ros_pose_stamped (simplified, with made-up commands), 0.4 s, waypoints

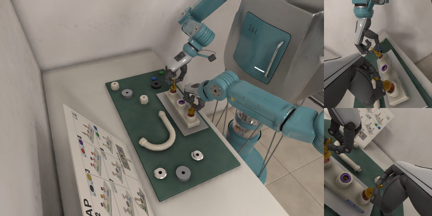R 380 -140 902, 8 0 -100, 100 -1 8, 0, tips 18 37 106, 19 54 108, 6 45 63. L 381 8 903, 2 -8 -100, -17 98 -8, 0, tips 17 -36 106, 19 -53 108, 7 -45 63. Base. Camera 754 497 1480, -33 -64 -70, -90 43 3
right_pose: {position: {x: 0.3796, y: -0.1397, z: 0.9019}, orientation: {x: 0.710, y: 0.703, z: 0.030, w: 0.030}}
right_gripper: {position: 0.0000}
right_thumb: {thumb_x: 0.0178, thumb_y: 0.0367, thumb_z: 0.1063}
right_index: {index_x: 0.0192, index_y: 0.0544, index_z: 0.1076}
right_middle: {middle_x: 0.0065, middle_y: 0.0445, middle_z: 0.0629}
left_pose: {position: {x: 0.3812, y: 0.0080, z: 0.9030}, orientation: {x: -0.086, y: 0.995, z: -0.042, w: 0.008}}
left_gripper: {position: 0.0000}
left_thumb: {thumb_x: 0.0173, thumb_y: -0.0356, thumb_z: 0.1060}
left_index: {index_x: 0.0191, index_y: -0.0532, index_z: 0.1082}
left_middle: {middle_x: 0.0066, middle_y: -0.0447, middle_z: 0.0627}
base: {forward: 0.0000, left: 0.0000, turn_left: 0.000}

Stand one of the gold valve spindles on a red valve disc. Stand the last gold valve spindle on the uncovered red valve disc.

right_pose: {position: {x: 0.3795, y: -0.1402, z: 0.9021}, orientation: {x: 0.710, y: 0.703, z: 0.027, w: 0.034}}
right_gripper: {position: 0.0001}
right_thumb: {thumb_x: 0.0183, thumb_y: 0.0418, thumb_z: 0.1036}
right_index: {index_x: 0.0200, index_y: 0.0494, index_z: 0.1046}
right_middle: {middle_x: 0.0065, middle_y: 0.0441, middle_z: 0.0631}
left_pose: {position: {x: 0.3811, y: 0.0087, z: 0.9000}, orientation: {x: -0.087, y: 0.995, z: -0.048, w: 0.010}}
left_gripper: {position: 0.0002}
left_thumb: {thumb_x: 0.0188, thumb_y: -0.0413, thumb_z: 0.1035}
left_index: {index_x: 0.0201, index_y: -0.0474, index_z: 0.1050}
left_middle: {middle_x: 0.0066, middle_y: -0.0443, middle_z: 0.0629}
